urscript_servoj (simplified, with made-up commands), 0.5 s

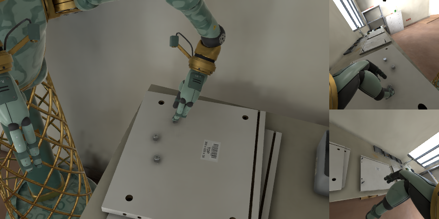R joints 148 3 58 98 110 59 -97, 400 17 280, 0 0 -100, 100 0 0, 81, tips 13 -10 103, 18 89 104, 3 90 105. L joints 122 36 -47 94 -113 73 50, 280 354 74, -20 -31 -93, -87 50 1, 17, tips 12 -18 104, 13 -60 105, 6 -37 62. Torso joints 666. Camera 832 38 754, -61 32 -73, 44 90 2
right: servoj([2.5829, 0.0579, 1.0186, 1.7072, 1.9137, 1.0265, -1.6917])
right: rq_move(0)
right: set_thumb([0.013, -0.010, 0.103])
right: set_index([0.018, 0.089, 0.104])
right: set_middle([0.003, 0.090, 0.105])
left: servoj([2.1283, 0.6226, -0.8253, 1.6430, -1.9663, 1.2656, 0.8657])
left: rq_move(200)
left: set_thumb([0.012, -0.018, 0.104])
left: set_index([0.013, -0.060, 0.105])
left: set_middle([0.006, -0.037, 0.062])
set_torso([0.666])

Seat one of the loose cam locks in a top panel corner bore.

right: servoj([2.5812, 0.0557, 1.0188, 1.7037, 1.9140, 1.0269, -1.6926])
left: servoj([2.3614, 0.5359, -0.9220, 2.0544, -1.6684, 0.9995, 0.4122])
left: set_middle([0.006, -0.036, 0.061])
